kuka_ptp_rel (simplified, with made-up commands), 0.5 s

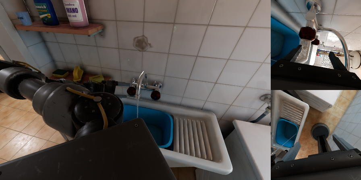R joints 157 -5 -117 97 -41 61 -156, 384 40 1307, 0 0 -100, 0 -100 0, 110. L joints 84 135 -129 115 17 31 148, 239 606 1038, 95 -18 -24, 21 -17 96, 92. Torso joints 786. Camera 82 80 1493, 29 72 -63, 93 -38 0

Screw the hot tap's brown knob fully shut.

R: PTP_REL {A1 0.10, A2 0.17, A3 0.16, A4 0.28, A5 -0.02, A6 -0.10, A7 0.15}
L: PTP_REL {A1 11.50, A2 -6.38, A3 -8.63, A4 -3.35, A5 1.84, A6 -15.10, A7 -3.53}
